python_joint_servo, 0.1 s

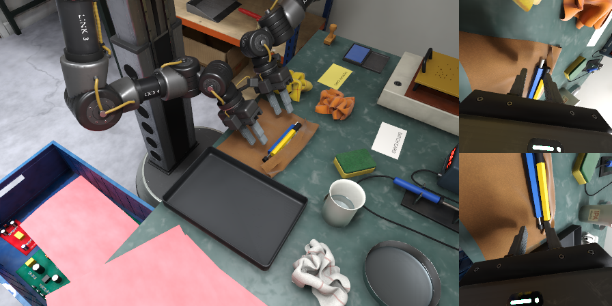R joints 3 22 -71 107 52 -61 -69, 374 -112 53, 59 8 -81, 81 0 59, 34. L joints 45 15 -116 103 1 -81 24, 377 34 53, 58 -9 -81, 81 0 59, 34. Torso joints 865. Base. Camera 637 -634 741, -35 51 -79, 83 56 0
right.servo_j([0.060, 0.383, -1.237, 1.873, 0.904, -1.066, -1.210])
right.gripper.move(0.034)
left.servo_j([0.792, 0.261, -2.026, 1.796, 0.017, -1.408, 0.424])
left.gripper.move(0.034)
torso.move(0.865)
base.move(0.000, 0.000, 0.000)

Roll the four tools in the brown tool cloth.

right.servo_j([0.054, 0.382, -1.234, 1.912, 0.920, -1.145, -1.237])
right.gripper.move(0.037)
left.servo_j([0.697, 0.303, -1.874, 1.830, -0.060, -1.414, 0.346])
left.gripper.move(0.037)
